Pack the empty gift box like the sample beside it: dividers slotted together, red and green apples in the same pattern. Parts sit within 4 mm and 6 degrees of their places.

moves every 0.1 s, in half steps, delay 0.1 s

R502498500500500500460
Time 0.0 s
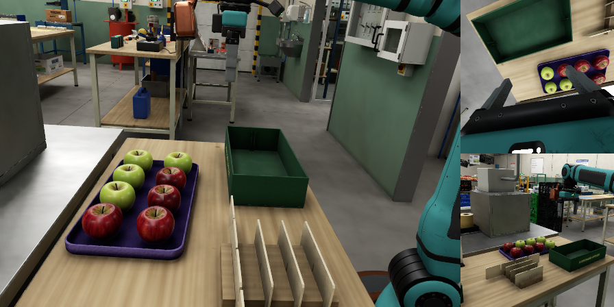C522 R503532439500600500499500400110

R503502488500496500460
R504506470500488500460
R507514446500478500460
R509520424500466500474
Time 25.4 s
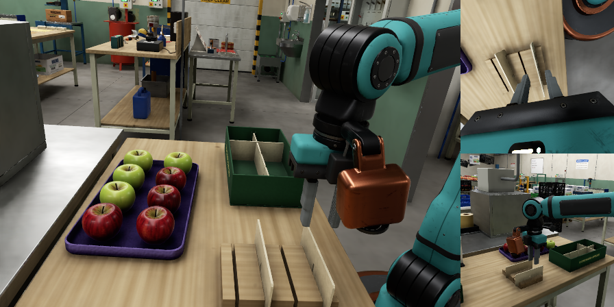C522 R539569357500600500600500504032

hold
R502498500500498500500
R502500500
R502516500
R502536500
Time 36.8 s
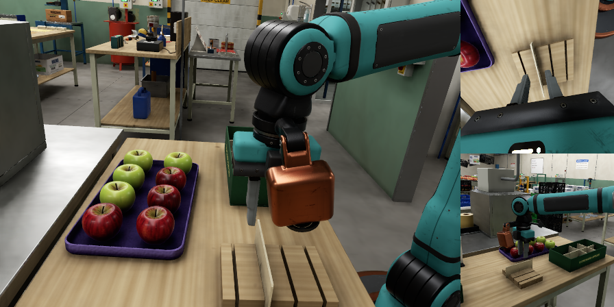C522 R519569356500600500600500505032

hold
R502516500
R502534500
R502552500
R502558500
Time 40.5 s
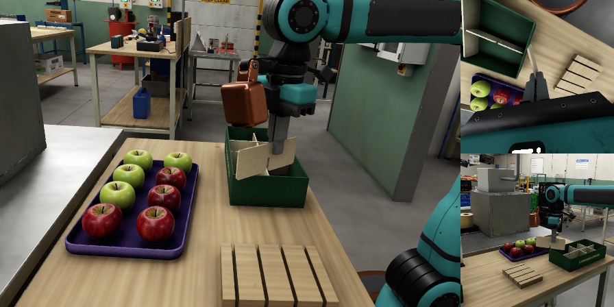C522 R526558397500600499560499420002

R513498573502548500500
R513498575502548500500
R513498575502548500500
R513500573502546502500
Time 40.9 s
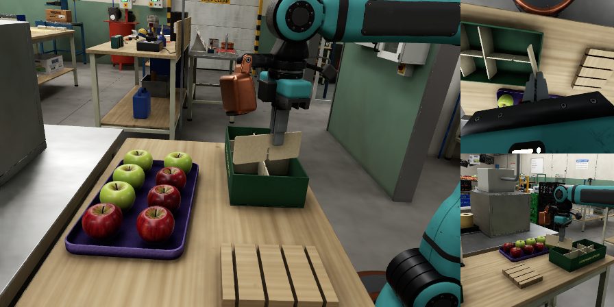C522 R528558409500600500536499407002

R512502567502540502500
R510504559500532500500
R511508551500528500500
R509512545500524500500
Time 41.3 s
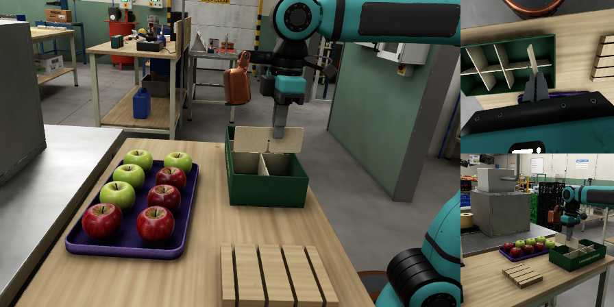C522 R530558420500600500515500401002

R508520537502518500500
R506524528
hold
R503510508500502500500
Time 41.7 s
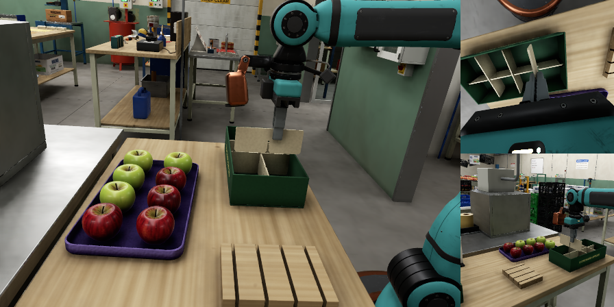C522 R531562425500600500506500400002

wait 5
R502498498
hold
hold
hold
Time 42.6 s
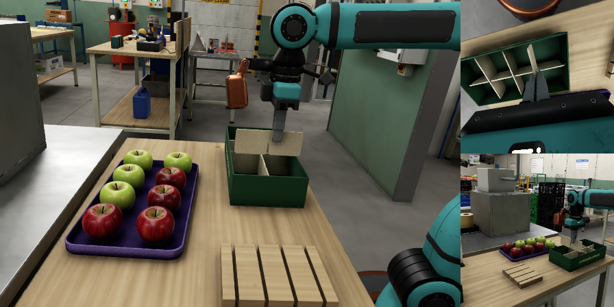C522 R531563426500600500505500400002

R500518498
R500538498
R500558500
R502568500
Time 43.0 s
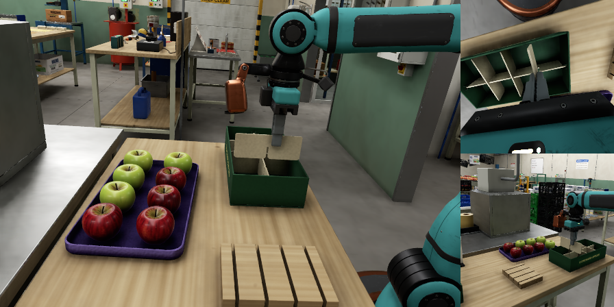C522 R531566426500600500505500400002

R502564500
R502556500
R502546500
R502542500
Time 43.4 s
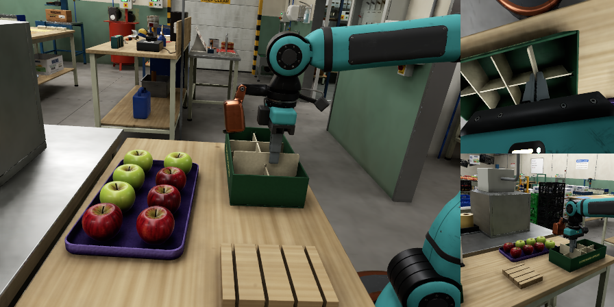C522 R531576426500600500505500400002

R502538500
R502532500
R502522500
hold
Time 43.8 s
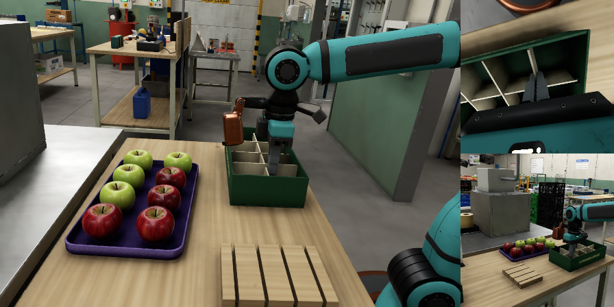C522 R531583426500600500505500400002

hold
hold
hold
hold
R502498500500500500520
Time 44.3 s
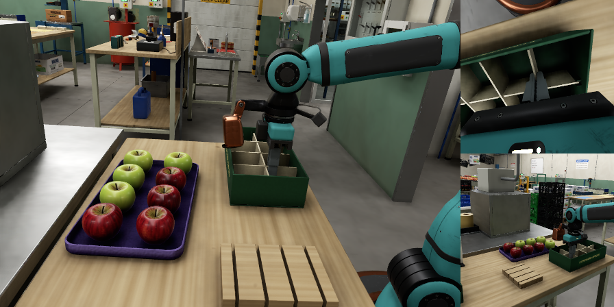C522 R531584426500600500505500400002

hold
hold
hold
R502496498
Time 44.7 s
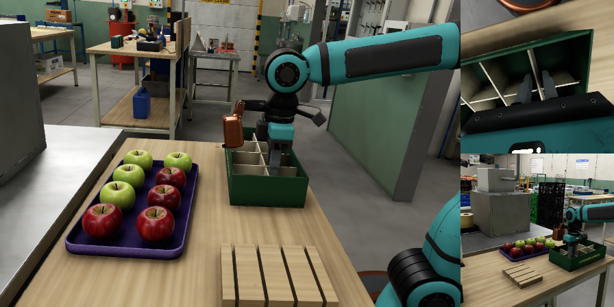C522 R531584426500600500505500400022

R502476498
R502450500
R502412500
R496386502
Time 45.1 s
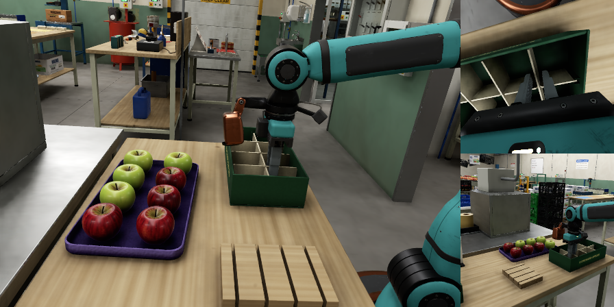C522 R531581426500600500505500400022

R464390504
R423412509500498500540
R385448513500498500540
R365478515500500500539
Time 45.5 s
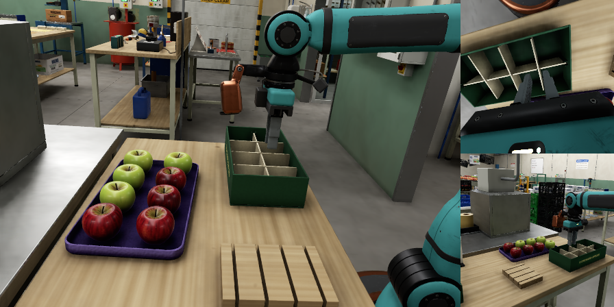C522 R526564426500600500505500400034

R355498517500500500500
R353508519
R355512519
R361514517
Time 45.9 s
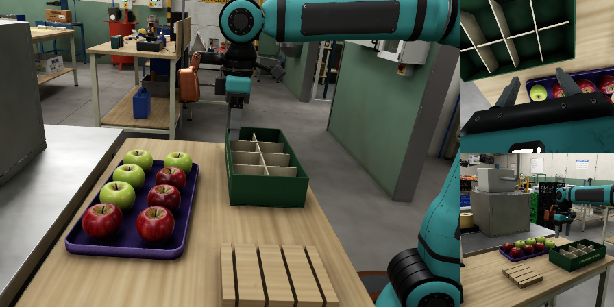C522 R504562429500600500506500400073

R377518514
R397522512
R427528509
R454530505
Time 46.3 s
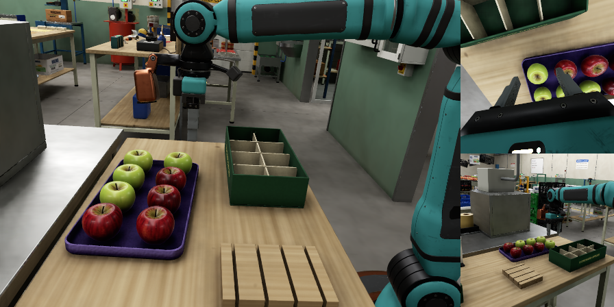C522 R483565432500600500506500400073

R476522502
hold
hold
hold
